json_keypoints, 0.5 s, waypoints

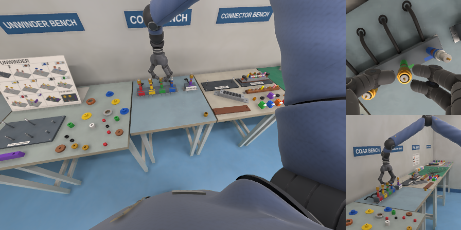R 836 -62 107, -1 0 -100, -51 -86 0, 27, tips 0 -25 158, 15 24 161, -15 24 160. Base. Camera 133 -17 562, 63 -12 -77, -18 -98 0
{"arm": {"points": [837.1, -61.5, 227.5, 848.3, -41.5, 107.4, 824.4, -81.6, 107.5], "thumb": [0.0, -25.3, 158.5], "index": [15.2, 24.1, 160.6], "middle": [-15.2, 23.6, 160.1]}, "base": [0.0, 0.0, 0.000]}

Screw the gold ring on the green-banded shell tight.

{"arm": {"points": [835.1, -61.0, 224.3, 824.0, -40.2, 104.4, 844.3, -82.3, 104.3], "thumb": [0.0, -25.2, 158.5], "index": [15.2, 23.9, 160.5], "middle": [-15.2, 22.9, 160.0]}, "base": [-0.1, 0.0, 0.000]}
